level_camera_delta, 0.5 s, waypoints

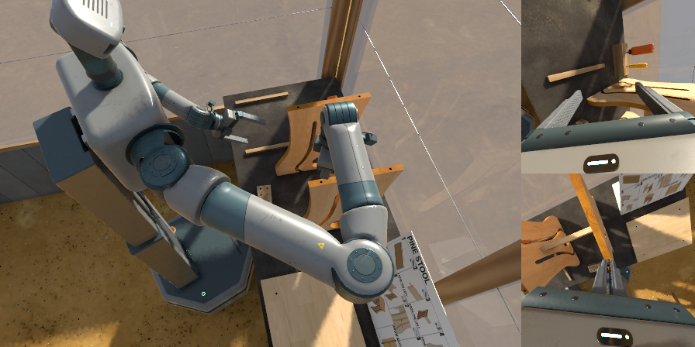R 149 885 483, 0 100 1, -32 1 -95, 6. L -83 1186 852, 77 62 16, 60 -79 12, 128. Base. Camera 2099, -4 88 48, 100 5 0

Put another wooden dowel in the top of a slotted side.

R498508499500500500494 L500501501500500500501 B500500500
